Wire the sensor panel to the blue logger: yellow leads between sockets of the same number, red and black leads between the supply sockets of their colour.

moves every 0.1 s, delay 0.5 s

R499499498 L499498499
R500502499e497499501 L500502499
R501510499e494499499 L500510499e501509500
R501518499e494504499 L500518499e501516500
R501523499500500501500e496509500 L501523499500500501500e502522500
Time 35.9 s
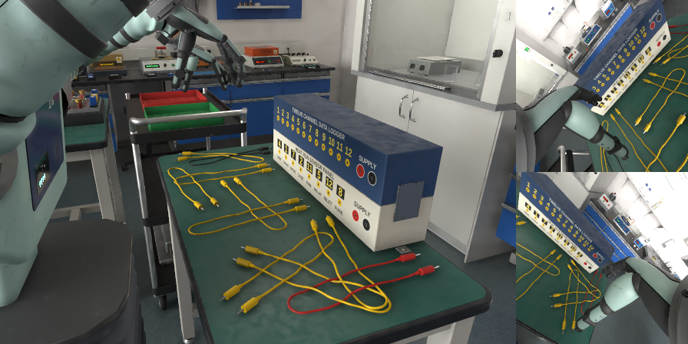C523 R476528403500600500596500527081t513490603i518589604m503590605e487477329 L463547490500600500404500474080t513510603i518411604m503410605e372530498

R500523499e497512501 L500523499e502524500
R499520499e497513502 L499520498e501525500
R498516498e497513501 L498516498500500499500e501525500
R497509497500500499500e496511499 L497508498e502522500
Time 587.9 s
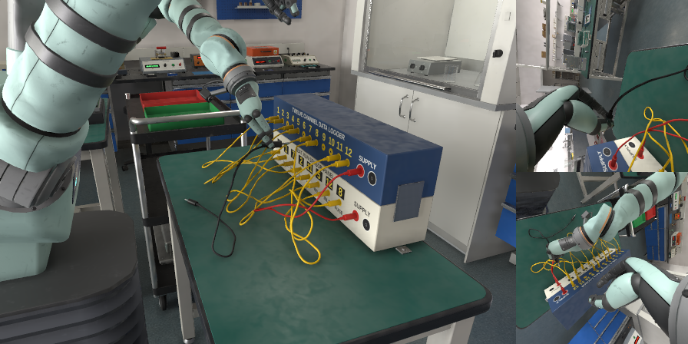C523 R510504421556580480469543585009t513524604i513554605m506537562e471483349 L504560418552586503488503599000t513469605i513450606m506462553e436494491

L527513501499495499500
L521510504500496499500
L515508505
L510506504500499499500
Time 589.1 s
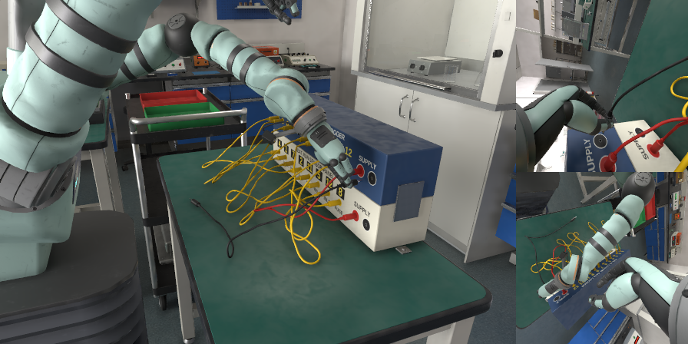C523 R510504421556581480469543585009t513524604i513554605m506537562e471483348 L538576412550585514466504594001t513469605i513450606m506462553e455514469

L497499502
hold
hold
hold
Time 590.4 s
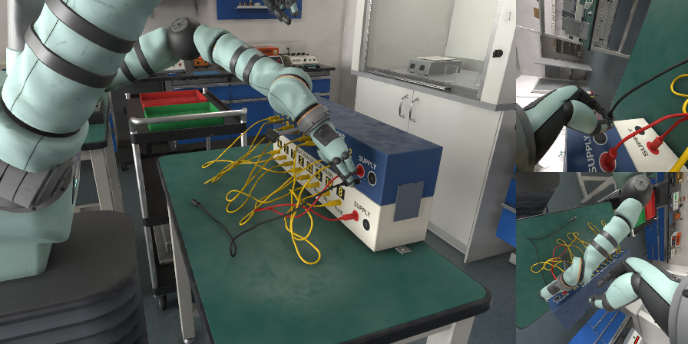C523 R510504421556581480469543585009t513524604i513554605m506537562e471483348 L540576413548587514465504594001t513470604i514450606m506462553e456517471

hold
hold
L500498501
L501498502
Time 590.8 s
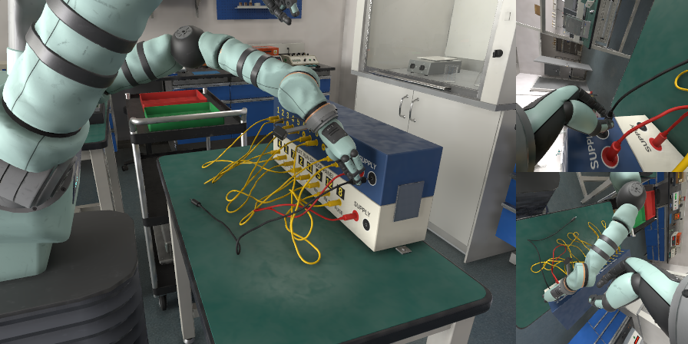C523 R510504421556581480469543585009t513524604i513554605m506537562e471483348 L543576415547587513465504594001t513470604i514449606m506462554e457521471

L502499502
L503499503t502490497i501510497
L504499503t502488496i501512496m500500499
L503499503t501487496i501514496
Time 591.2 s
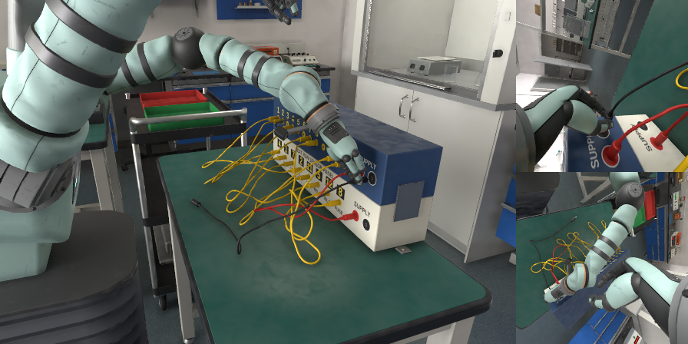C523 R510504421556581480469543585009t513524604i513554605m506537562e471483348 L544576415547587513465505594001t513470604i514449606m506462554e458521471

L503499503t502485495i502515495
L503499503t501484494i502517494
Lt501483493i503518492
hold
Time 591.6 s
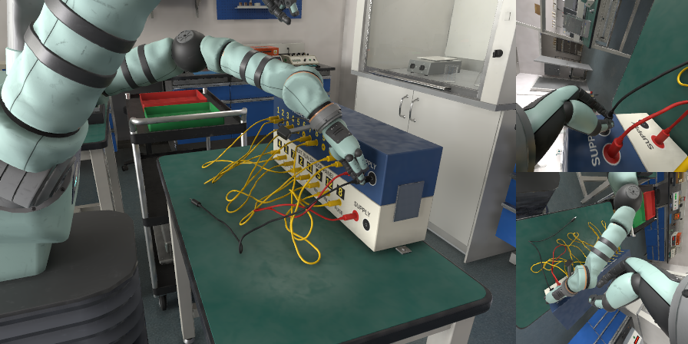C523 R510504421556581480469543585009t513524604i513554605m506537562e471483348 L545576416547587513465504594001t514470604i514449606m506462554e458523471

Li503518493
hold
L500499503t500487496i502514496
L498499501t500496499i501505499
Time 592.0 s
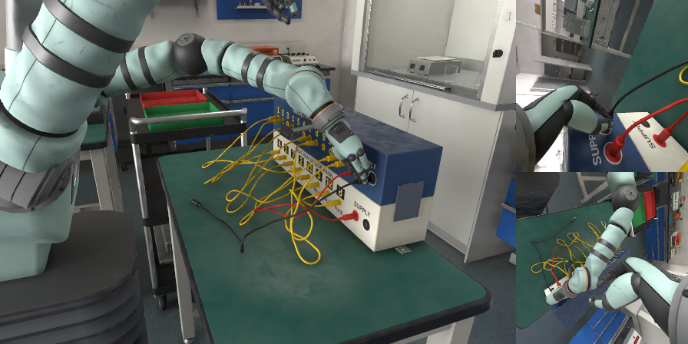C523 R510504421556580480469543585009t513524604i513554605m506537562e471484349 L546576416547588513465505594000t514469604i513450606m506462553e459524470

L496499500t500501500i500500499
Lt501501500i500499500
L497499500t501502500i500499500
Lt501502500i500498500
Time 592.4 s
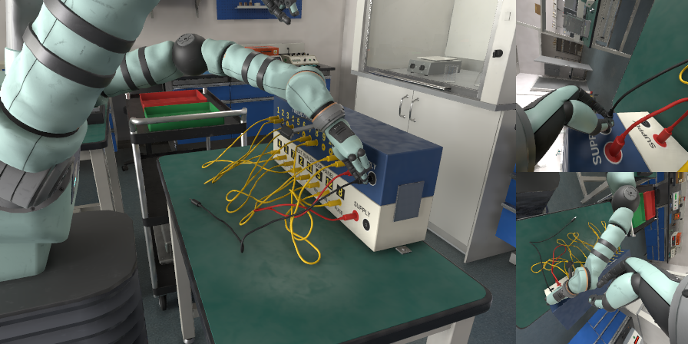C523 R510504421556580480469543585009t513524604i513554605m506537562e471484349 L546576416547588513465505594000t514469604i513449606m506462553e459525470

Lt500506500i500496499m500500501
L496498499501498499500t499506500i500495499m500500502
L495499498501496498500i500498500m500501506
L493499496501495498500t499502500m500500505
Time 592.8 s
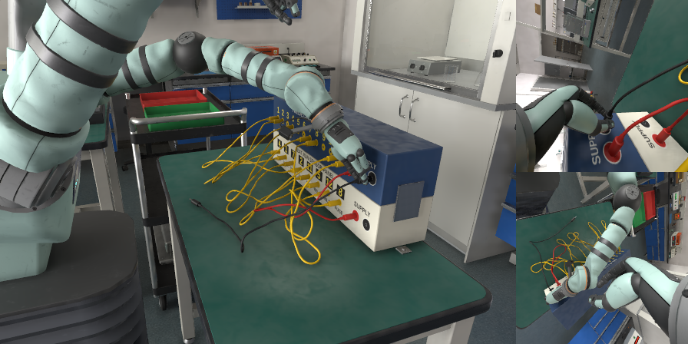C523 R511504421556581480469543585009t513524604i513554605m506537562e471484349 L546576416547587513465505594003t514471605i513447606m506462553e458523470

L492499496501494497500i500501500m500501504
L493499497501495497500m500500502
L494499498501496498500m500500502
L496499500
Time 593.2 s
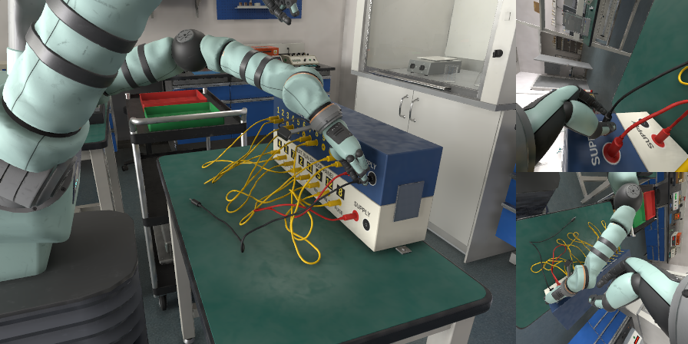C523 R510504421556581480469543585009t513524604i513554605m506537562e471483348 L545576415547587515463504593011t514476605i513443605m506462554e458522470

Lm500500502
hold
Lm500500502
Lt499497500i500503500
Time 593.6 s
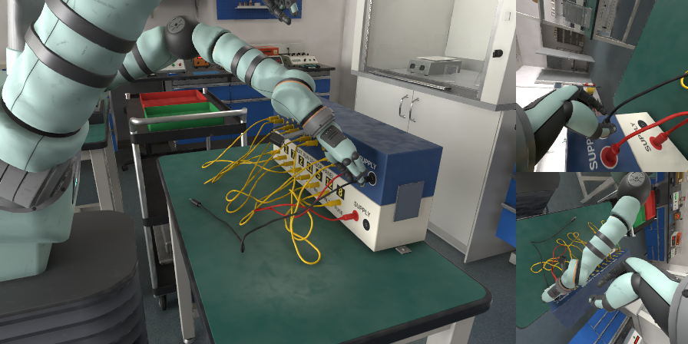C523 R510504421556581480469543585009t513524604i513554605m506537562e471483348 L543577414549585520456505590011t513477605i513444606m506463559e456515466

Lt499494500i500506500
hold
Lt500494500i500506500
Lt500495500i501506500
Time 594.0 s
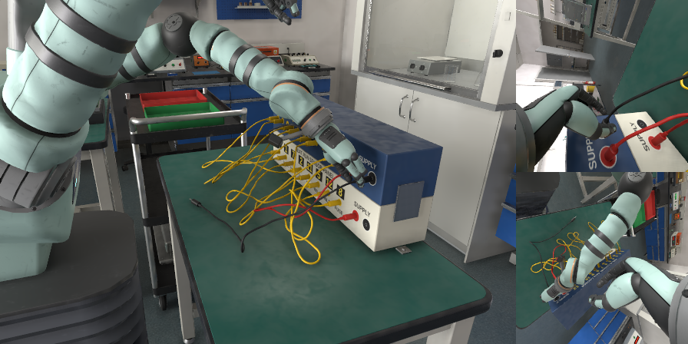C523 R510504421556581480469543585009t513524604i513554605m506537562e471483349 L543577414549585520455505589011t513477605i513444606m506463561e455513464

Lt500495500i501506500
Lt500495500i501506500
Lt500496499i500504499
Lt501490497i502511497m500500499
Lt501485495i502515495m500500497
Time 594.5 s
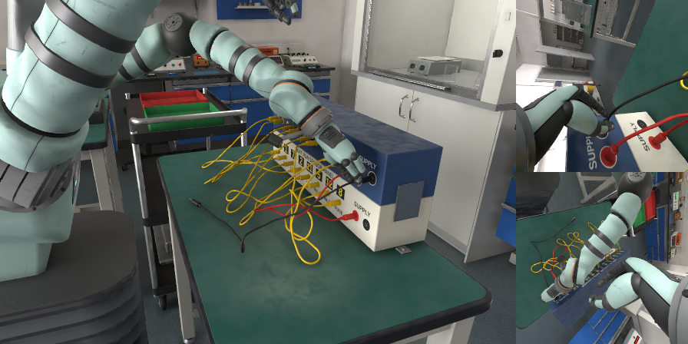C523 R510504421556581480469543585009t513524604i513554605m506537562e471483348 L543577414549584520455505589002t512472605i513450606m506463562e455513464

hold
Lm500500497
Lm500500497
Lt502485495
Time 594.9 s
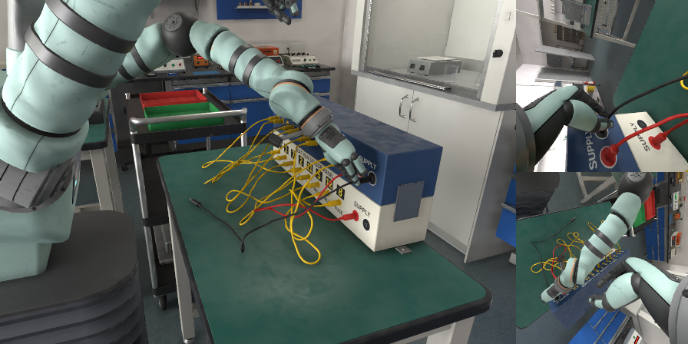C523 R510504421556581480469543585009t513524604i513554605m506537562e471483348 L543577414549584520455505589000t512469605i514454606m506463562e455513464

L498499501
Lm500500497
hold
hold
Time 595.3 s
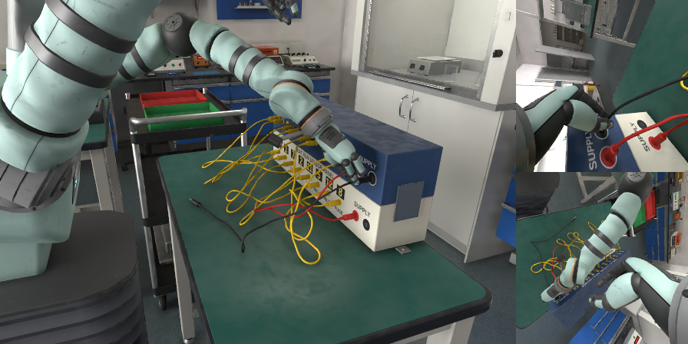C523 R510504421556581480469543585009t513524604i513554605m506537562e471483348 L543577414549584520455505589000t512469605i514455606m506463558e455513464

Lm500500498
L500498501499500501500
L502497502499499503500
L504498504
L506499505
L507500505
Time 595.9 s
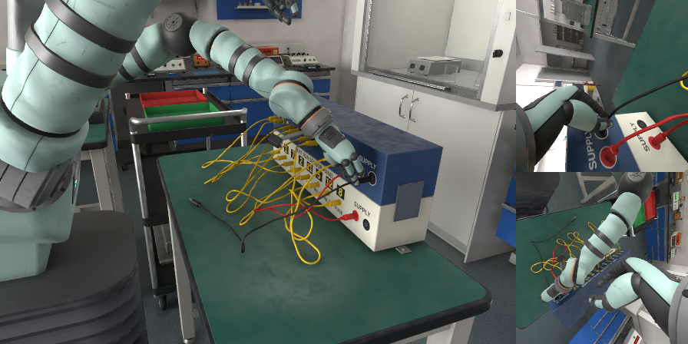C523 R510504421556581480469543585009t513524604i513554605m506537562e471483348 L543577414549584520455505589000t512468605i514455606m506463554e455513464

L507500505
hold
L505500506
L505500506
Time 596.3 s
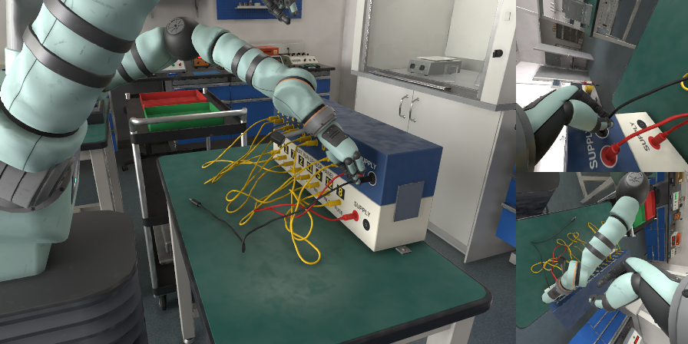C523 R510504421556580480469543585009t513524604i513554605m506537562e471483349 L544576414547586520455504589000t513469605i514455606m506463553e456516465

hold
hold
L502500505
L500499503
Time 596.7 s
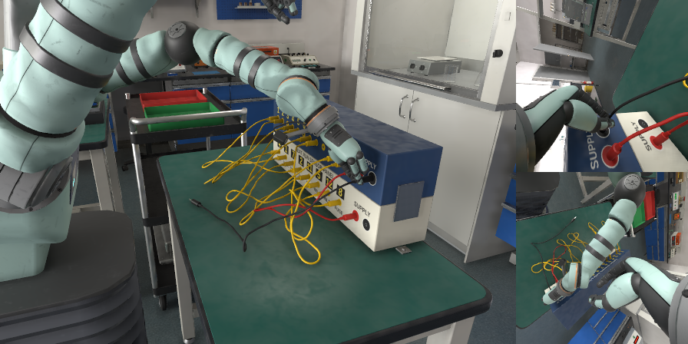C523 R510503420556580480469543585009t513524604i513554605m506537562e471484349 L545576414547586520455504589000t515469606i514456606m506463553e457518465

L498499502
L496499501
L496499501
hold
hold
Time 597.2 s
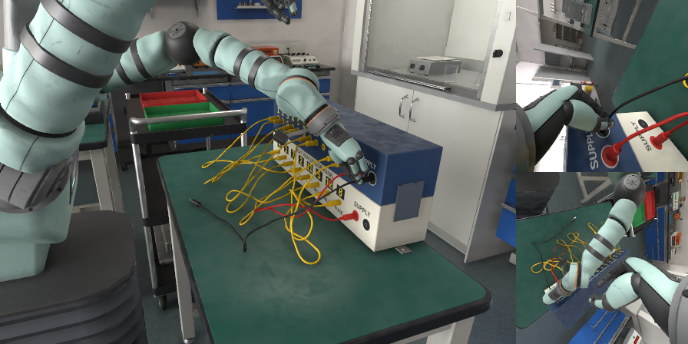C523 R510504420556580480469543585009t513524604i513554605m506537562e471484349 L545576414547586520455504589000t514469606i514456606m506463553e457518465

hold
Lm500499500
Lt501490496i502508497m500500502
Lt500499498i500498499m500500505
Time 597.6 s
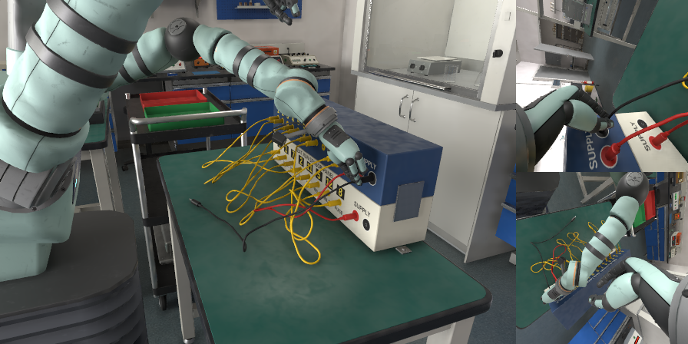C523 R511504421556581480469543585009t513524604i513554605m506537562e471484349 L544577414547586520455504589000t513469605i514456606m506463553e456516465

Lt500506499i499490500
Lt500506499i498488500m499500505
Lt500506500i499490498m499500505
Lt500503500i499496499m500501503
Lt500501500i500500499m500500502
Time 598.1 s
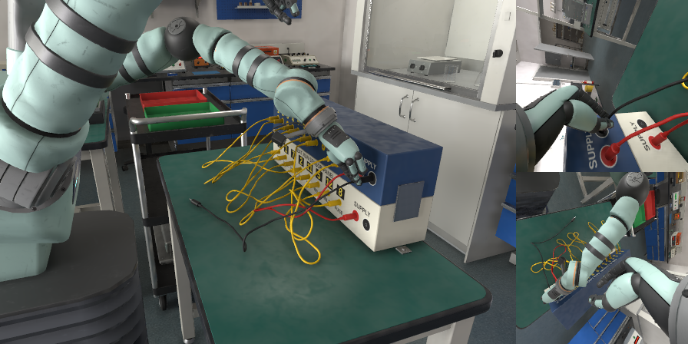C523 R510504421556581480469543585009t513524604i513554605m506537562e471483349 L544577414547586520454504589000t513469605i514455606m506463554e456516465

Li500501500m500500501
hold
hold
hold
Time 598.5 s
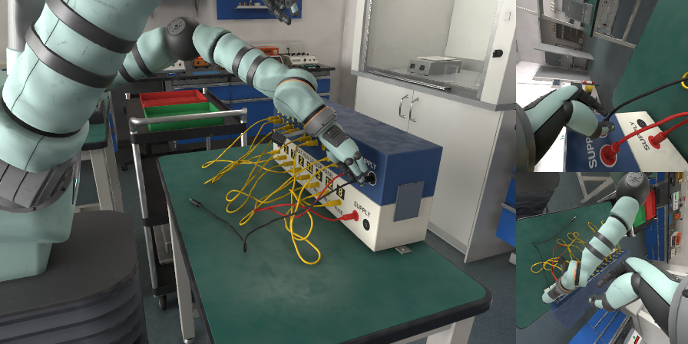C523 R510504421556581480469543585009t513524604i513554605m506537562e471483348 L544577414547586520454504589008t512475604i513446606m505463560e456516465

L498497500
L496494500
L494491499
L491486500
L487481504
L481480512501501500500
L476481521503501500500e486479523
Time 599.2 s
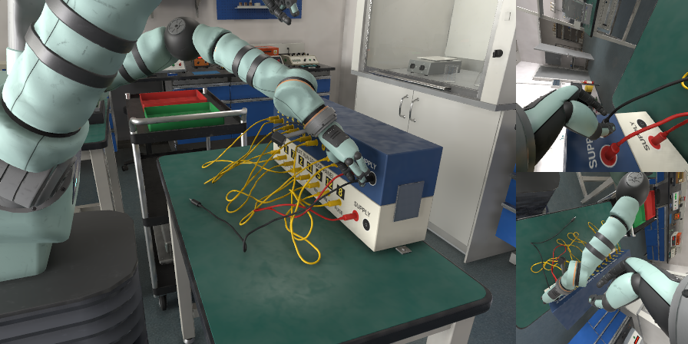C523 R510504421556581480469543585009t513524604i513554605m506537562e471483348 L544576414547586520454504589009t513476604i513445605m505463562e456516465

L473483531504501501500e482478528
L470486538504502501500
L469486540505502501500
L469486540505501501500
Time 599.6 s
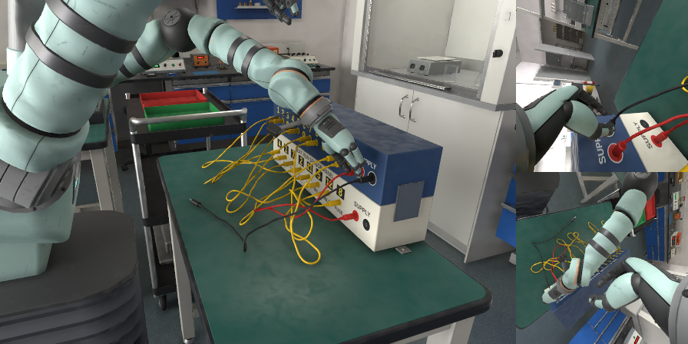C523 R510504421556581480469543585009t513524604i513554605m506537562e471483348 L541571415547586520454504589009t513476604i513445605m505463562e453510466

L469485540505501501500
L469485539505501501500
L469485540505501501500
L470484540505502501500
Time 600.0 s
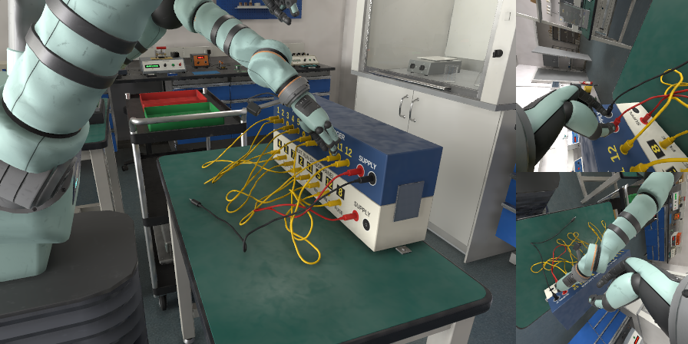C523 R510504421556581480469543585009t513524604i513554605m506537562e471484349 L530564427548585523457500590009t513476604i513445605m505463562e445498477

L470483539505502501500
L470482538505501501500e468505534
L470480538505501501500e468510535
L471479538506501501500e468515534
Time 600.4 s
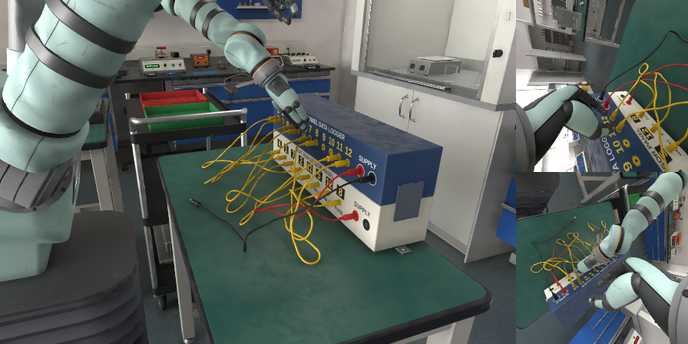C523 R510504421556581480469543585009t513524604i513554605m506537562e471484349 L517558445548583528458493591009t513476604i513445605m505463562e432490491

L472478538506501501500e468515529
L473478538505501501500e468517526
L473476538505501501500e468516522
L472476537505501501500e470517519
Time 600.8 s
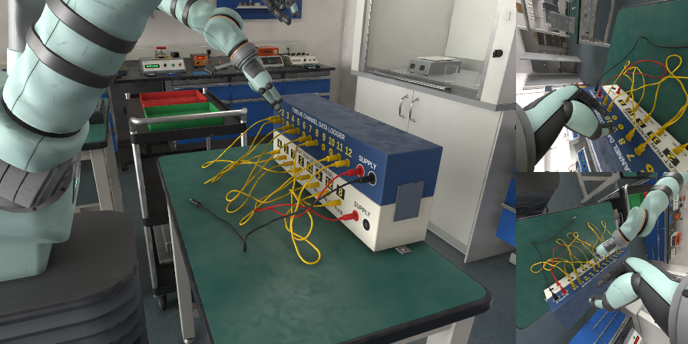C523 R510504421556581480469543585009t513524604i513554605m506537562e471484349 L505551462549581532461487591009t513476604i513445605m505463562e417489506

L472476537505501501500e472517516
L472477537506501501500e474517513
L473476537506501500500e476516510
L473476537505501500500e479516509
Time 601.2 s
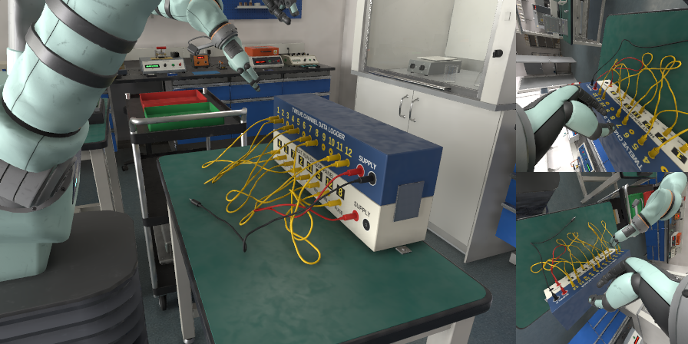C523 R510504421556580480469543585009t513524604i513554605m506537562e471484349 L493542479549579537463480591009t513476604i513445605m505463562e401496520

L472476537505501501500e481514507
L473476537505501501500e484513505
L475478533505501501500
L478480529505501501500
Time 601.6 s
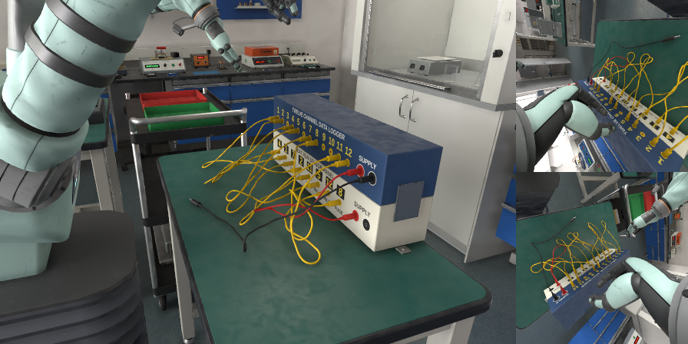C523 R510504421556580480469543585009t513524604i513554605m506537562e471484349 L481532496550576542465474590009t513476604i513445605m505463562e388503528

L483484522
R499499498 L489489514502500500500
R497502500501498500500 L494494506
R493507502501495500500
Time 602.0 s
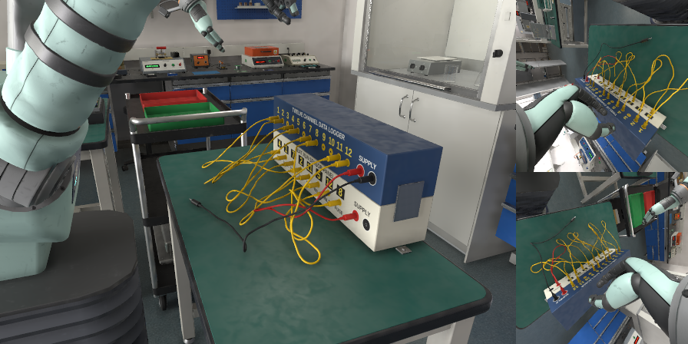C523 R510504421556580480469543585009t513524604i513554605m506537562e471484349 L470522513551573546467468589009t513476604i513445605m505463562e378510531

R489513504502491500500
R486518506503487501500
R483522508504485501500
R481525510504483501500
